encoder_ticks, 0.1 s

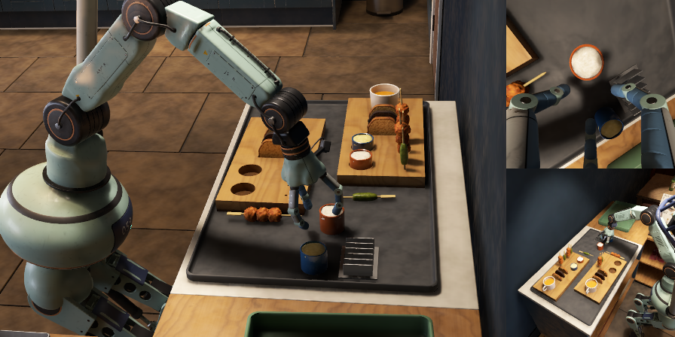R joints 19 26 89 12 42 33, 546 -174 883, 22 0 -97, 49 -87 11, 70, tips 0 -43 146, 37 22 147, -37 21 147. Torso joints 179. Base. Camera 717 -1623 1837, -18 85 -50, 98 16 -7
2268,2349,3065,2183,2529,2429,70,0,-43,146,37,22,147,-37,21,147,179,0,0,2048

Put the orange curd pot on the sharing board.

2258,2336,3054,2171,2549,2449,70,0,-43,146,36,22,147,-36,21,147,179,0,0,2048
